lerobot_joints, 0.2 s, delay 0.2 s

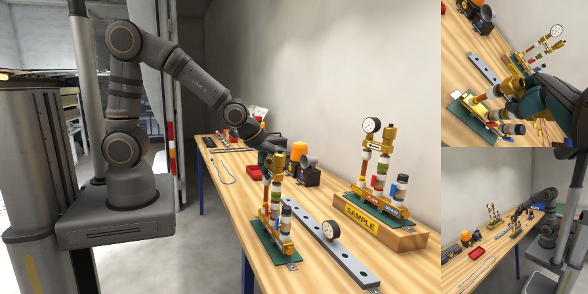R joints 10 0 -2 129 11 14 -24, 456 -72 190, 0 -10 -99, 100 -1 0, 7, tips 13 30 102, 19 50 104, 4 48 103. Torso joints 586. Base. Camera 188 -637 447, 20 94 -27, 98 -21 -1
{"j1.pos": 10.4, "j2.pos": 0.4, "j3.pos": -2.2, "j4.pos": 128.9, "j5.pos": 11.3, "j6.pos": 13.8, "j7.pos": -24.4, "grip.pos": 8, "thumb_x.pos": 13.1, "thumb_y.pos": 29.9, "thumb_z.pos": 102.2, "index_x.pos": 19.2, "index_y.pos": 50.4, "index_z.pos": 103.8, "middle_x.pos": 4.5, "middle_y.pos": 47.8, "middle_z.pos": 102.7, "t1.pos": 586.2, "forward.pos": 0.0, "left.pos": 0.0, "turn_left.pos": 0.0}

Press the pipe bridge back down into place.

{"j1.pos": 10.4, "j2.pos": 0.1, "j3.pos": -2.2, "j4.pos": 128.7, "j5.pos": 11.1, "j6.pos": 14.1, "j7.pos": -24.2, "grip.pos": 31, "thumb_x.pos": 13.1, "thumb_y.pos": 19.6, "thumb_z.pos": 102.9, "index_x.pos": 19.4, "index_y.pos": 61.0, "index_z.pos": 104.2, "middle_x.pos": 5.1, "middle_y.pos": 60.8, "middle_z.pos": 103.5, "t1.pos": 586.5, "forward.pos": 0.0, "left.pos": 0.0, "turn_left.pos": 0.0}
